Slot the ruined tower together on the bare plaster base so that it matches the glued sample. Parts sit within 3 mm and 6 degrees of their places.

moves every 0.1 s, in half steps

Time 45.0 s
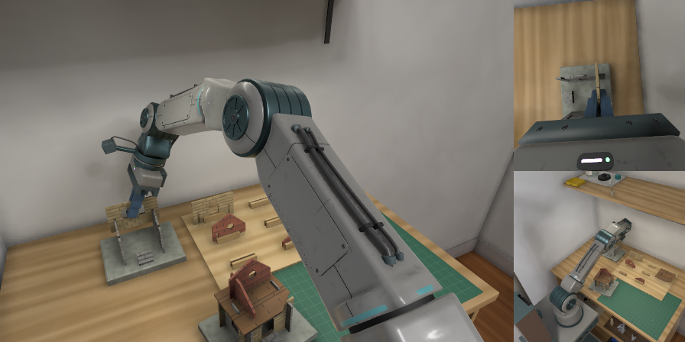C530 R428626413463591481455500589004e503545360

R500532500
R500532500
R501528498
R500520500
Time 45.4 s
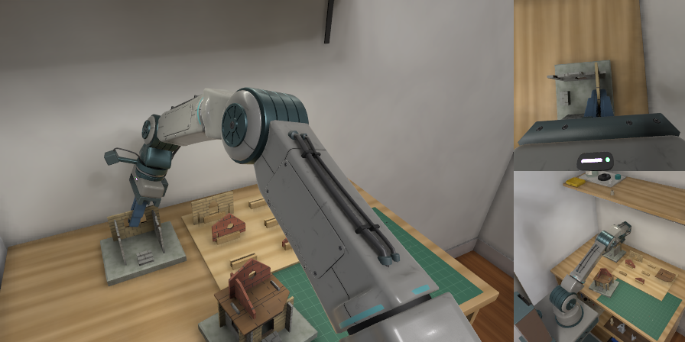C530 R428633413463591481455500589004e503548361

R500514500
hold
hold
hold
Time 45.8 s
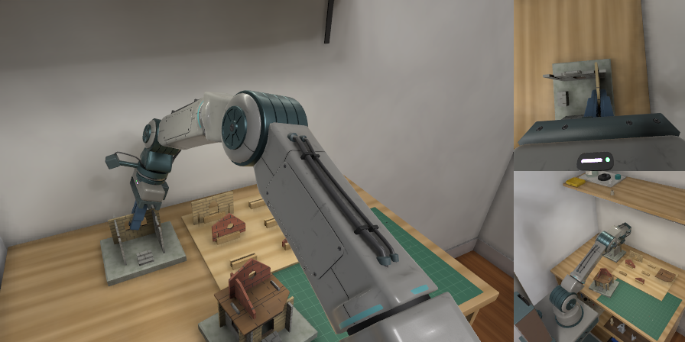C530 R428634413463591481455500589004e502549361

R500500500500500500521
hold
hold
hold
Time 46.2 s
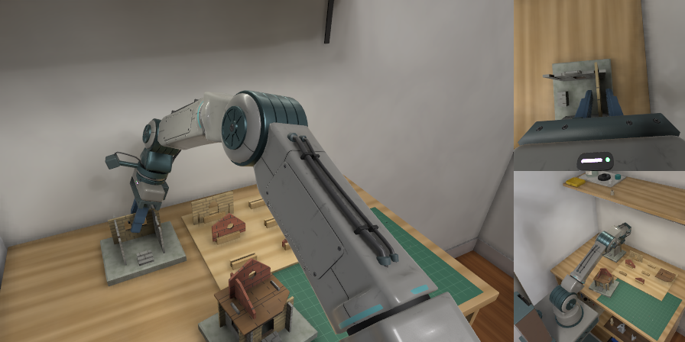C530 R428634413463591481455500589025e502549361

hold
hold
R505480503
R511458505
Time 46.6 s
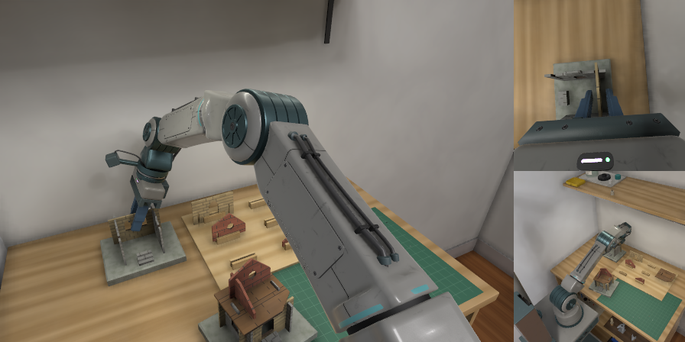C530 R428632413463591481455500589025e503549361

R518430508
R525418512
R541416521
R557426529
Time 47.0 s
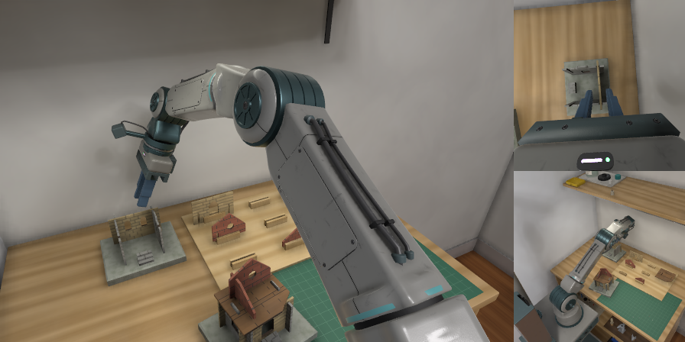C530 R435616416463591481455500589025e507541359

R575450537
R586478542501500498500
R591504547e537500515
R591518547501498498500
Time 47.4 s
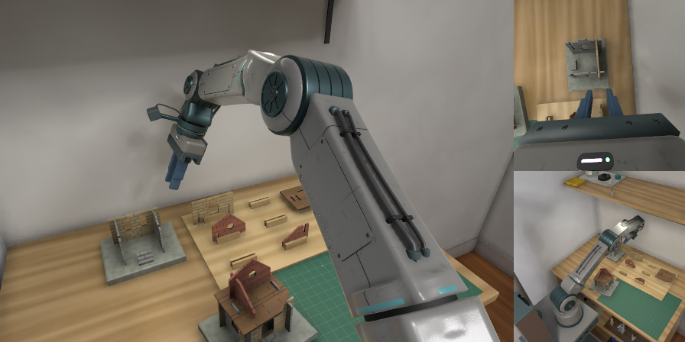C530 R452612425463591482455500589025e516538361

R590524544
R590526544
R583528541501500498500
R570532535
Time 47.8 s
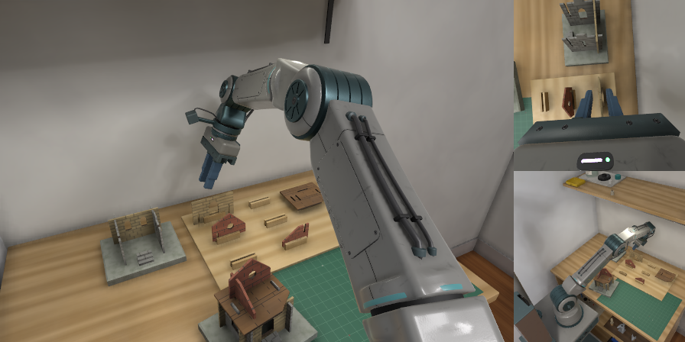C530 R470618433464592482454500589025e524542365

R541532521
R514532507
R498522499
hold
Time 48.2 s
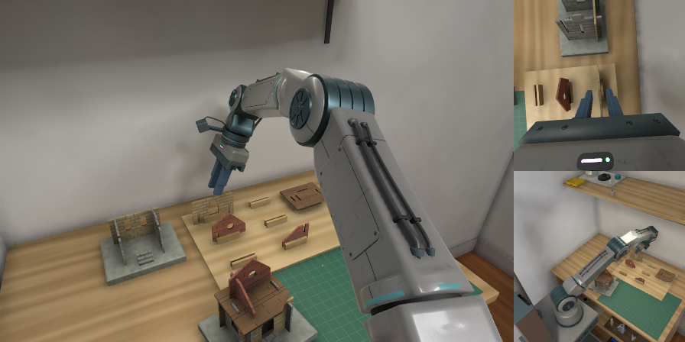C530 R473623435464592482454500589025e526546368

hold
hold
R489524495
R481548489
R477560487
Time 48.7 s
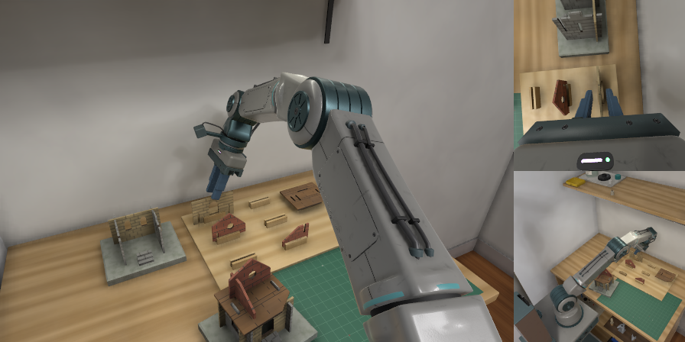C530 R471628434464592482454500589025e525547368

R480550491
R485538491
R490526493
R495512497
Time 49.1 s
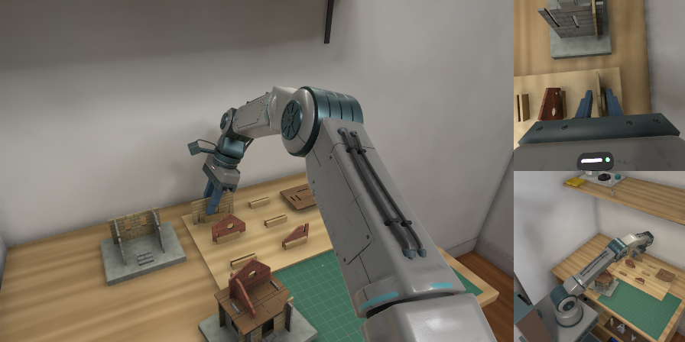C530 R468637432464592481454500589025e523551369

hold
hold
hold
R502500501500498500475
hold
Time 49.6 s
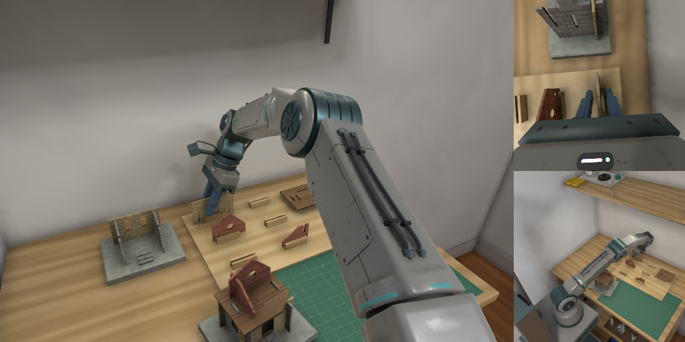C530 R468637432464592482454500589011e523551369

R500500500
hold
hold
hold
R500476500
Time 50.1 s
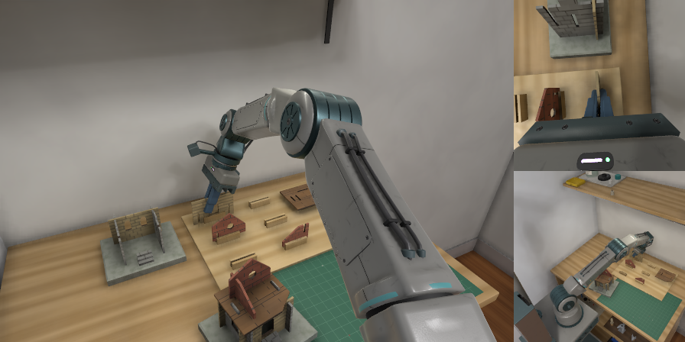C530 R468637432465592481453500588004e523551369

R498450499
R493420492
R482410478
R463412461
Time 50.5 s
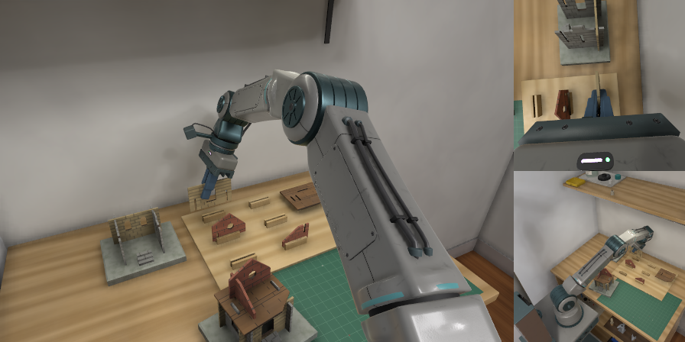C530 R466623431464592482454500589004e523543366

R446426442
R435440432
R430448428
R428452427500502500500
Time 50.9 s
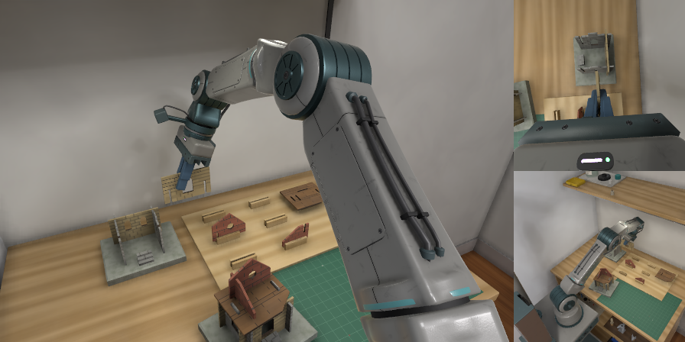C530 R454610418465592482453500588004e519530357

R429454425
R427458424
R429472425
R438510438
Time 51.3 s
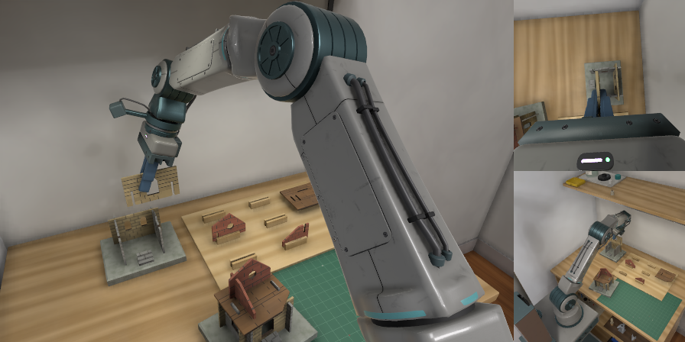C530 R439602402465592482454500589004e513522349

R456546453
R476558476
R492546489
R501524498
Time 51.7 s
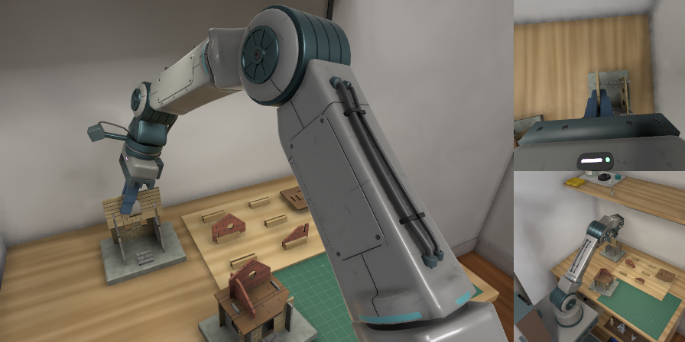C530 R432611396465592482454500589004e510523348

R502510501
hold
hold
R500512500500502500500e492504498
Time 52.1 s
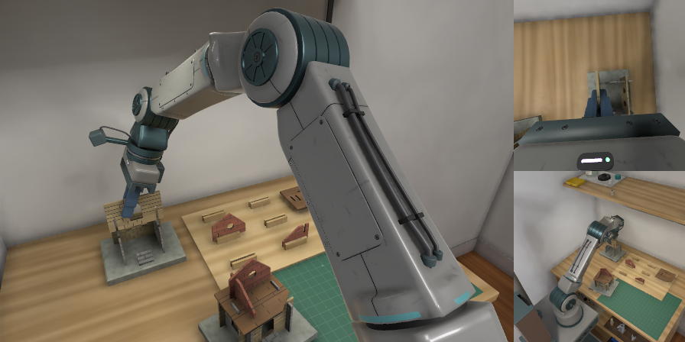C530 R433612396464592482454500589004e510524349

R500526500
R500536500
R502538501
R502540501
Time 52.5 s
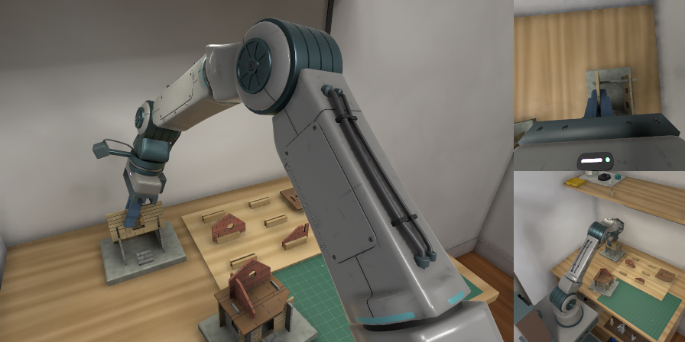C530 R433620396464592482455500589004e508526350

R500540500
R500536500
R500532500
R500532500
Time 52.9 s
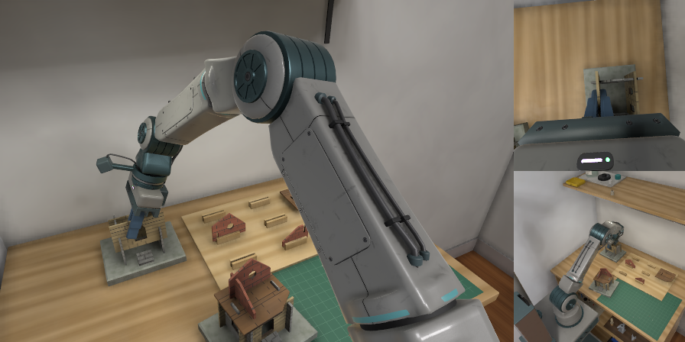C530 R432627396464592482455500589004e508530352

R500532500
R500530500
R500526500
R500520500
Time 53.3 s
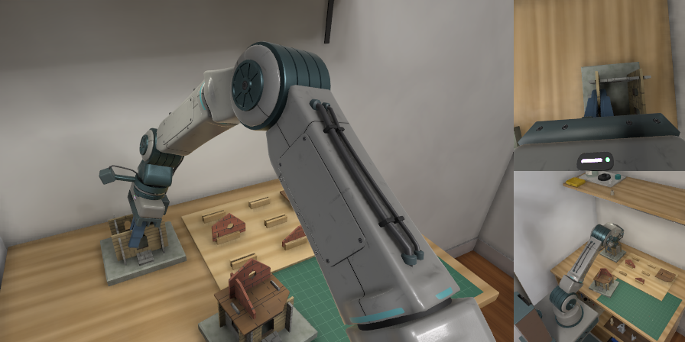C530 R432633396464592482455500589004e507533354

R500514500
hold
R502502501
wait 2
R500502500500500500521
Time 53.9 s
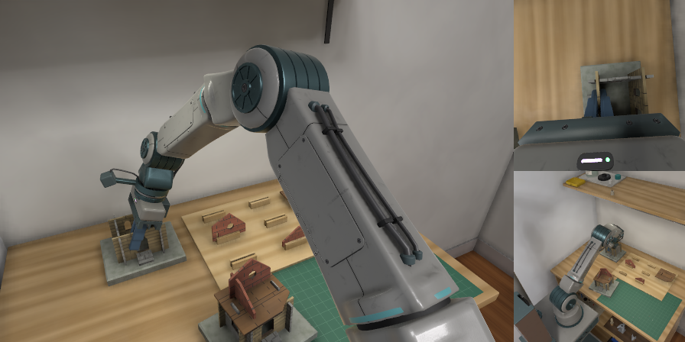C530 R432635396464592482455500589004e507534355

hold
hold
hold
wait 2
R505474503
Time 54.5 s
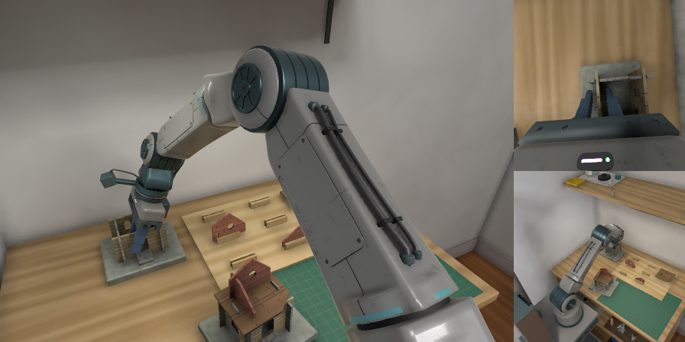C530 R432635396464592482455500589025e507534355

R513448506
R524420511501500498500
R534408518502500496508
R552412531504500491500
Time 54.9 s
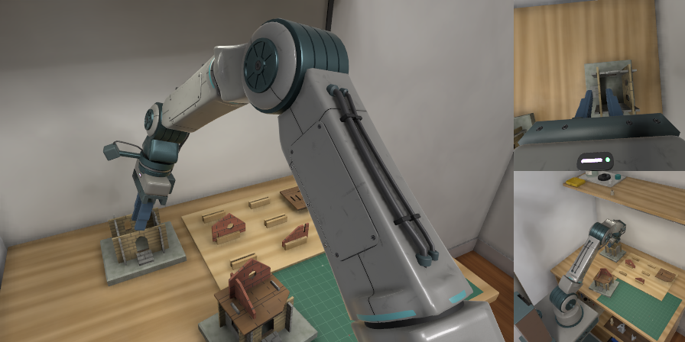C530 R438618399466592483455500589032e511526351

R575430544507500486518
R592464554509500480500
R600492560511500476510
R603512563512498475500
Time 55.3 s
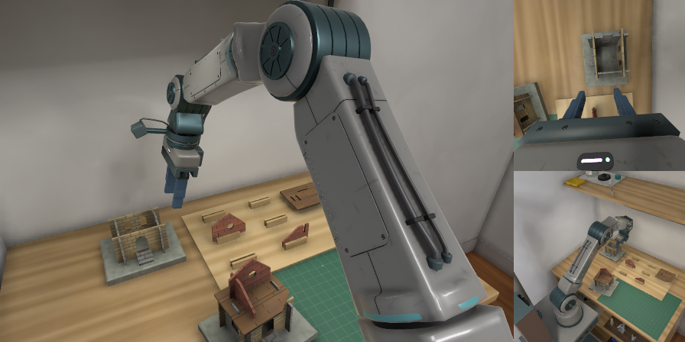C530 R457612410480597490455500589053e515521349

R605520564514498475510
R605524564515500474500
R605522562515500474511
R603522563513500473500e497514512
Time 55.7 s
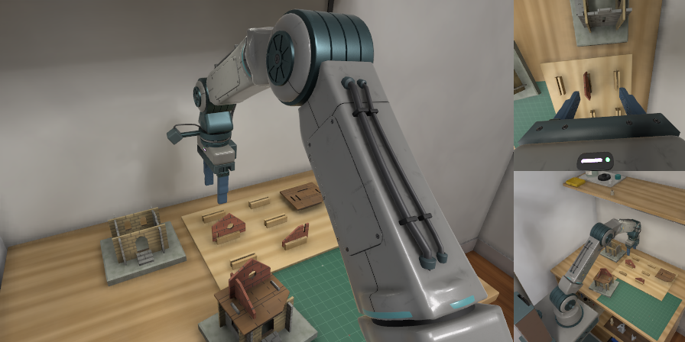C530 R479616423498600499454500589074e517523351

R605522564513500473510
R603522563515500474500
R604520562515500474510
R605520562515498474500
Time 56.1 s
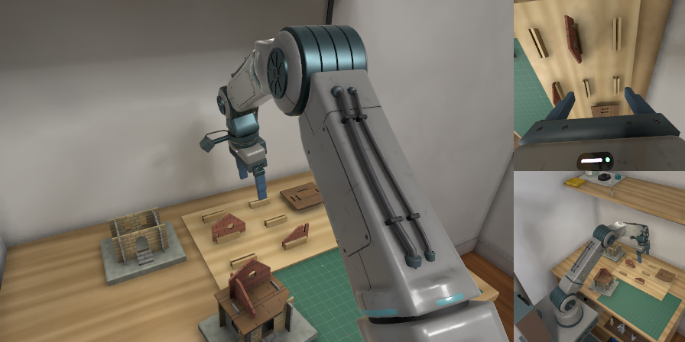C530 R500621436516598508455500589094e517527355

R603520563515498474510
R603520563515500474500
R601522563514500475506
R594536555510500478500
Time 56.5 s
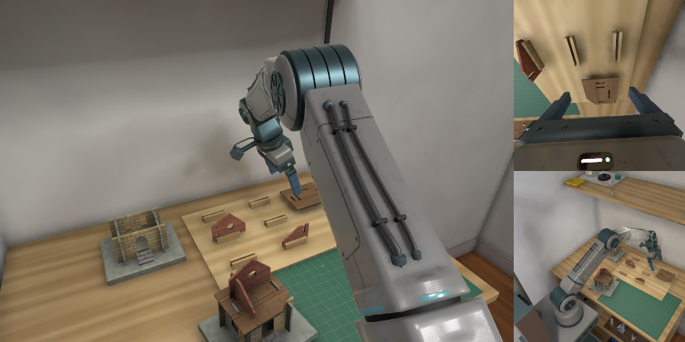C530 R522625449533593517454500589110e518534360

R580548546508500484500
R554548532507500490500
R531540519
R513522506
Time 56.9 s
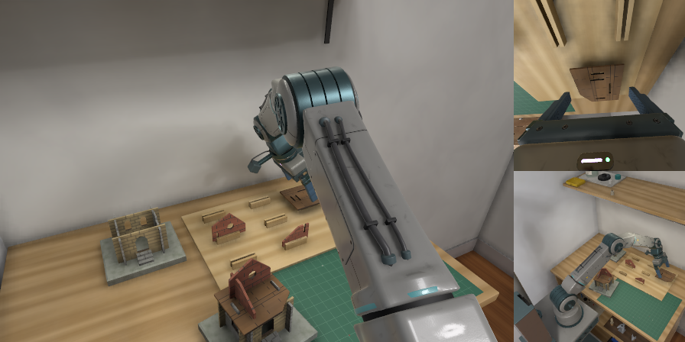C530 R532634455539590520454500589110e520542365

R504508502500500500500
hold
hold
hold
hold
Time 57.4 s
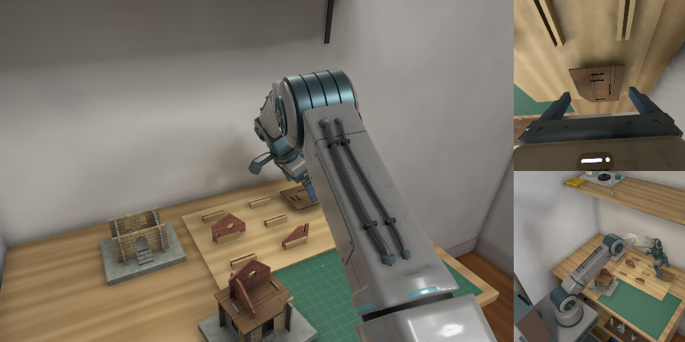C530 R532635455539590520454500589110e520543365

R509522504
R518544508
R520546509
R513526506
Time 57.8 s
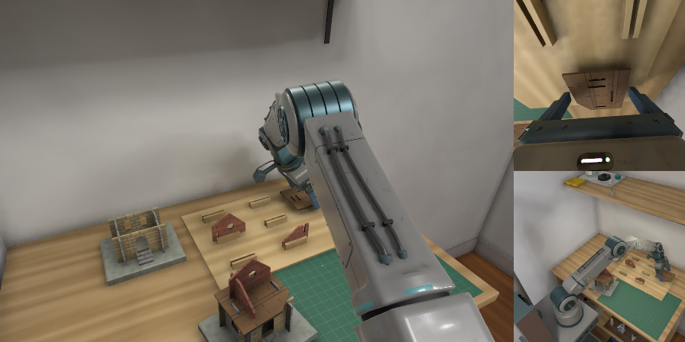C530 R535642456539590520454500589110e521547367

R505510503
hold
hold
hold
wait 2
